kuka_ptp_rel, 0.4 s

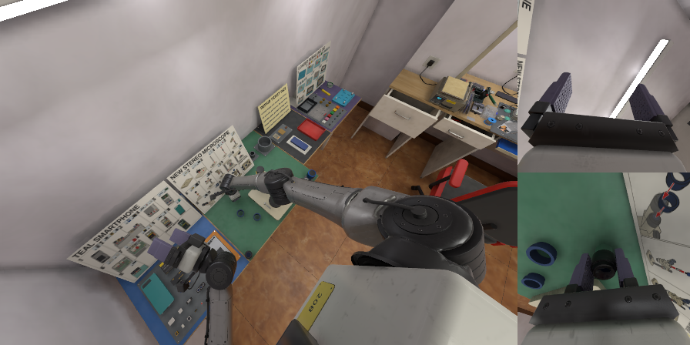R joints 43 10 -80 29 -116 50 -53, 531 -192 38, 0 0 -100, 97 -23 0, 36. L joints -1 8 -46 121 96 65 -3, 425 89 458, 94 31 16, -25 28 93, 94. Torso joints 604. Base. Camera 203 -47 971, 31 -34 -89, -74 -68 0

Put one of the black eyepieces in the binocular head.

R: PTP_REL {A1 -1.33, A2 9.01, A3 -1.55, A4 23.47, A5 -3.99, A6 3.80, A7 15.06}
R: GRIP(22.1)
